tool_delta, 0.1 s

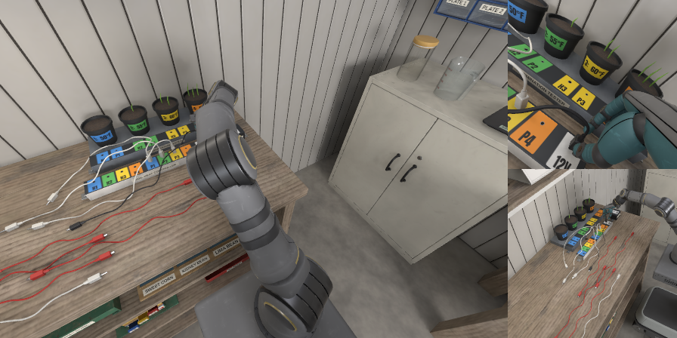R -184 496 597, -20 97 -12, -52 0 86, 8, tips 13 24 105, 14 53 106, 6 37 56. Base. Head -30 49. Camera 571, 0 75 66, 100 0 0

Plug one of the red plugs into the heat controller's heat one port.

R507493480500500500505t500497500i499506499m500500505 B500500500
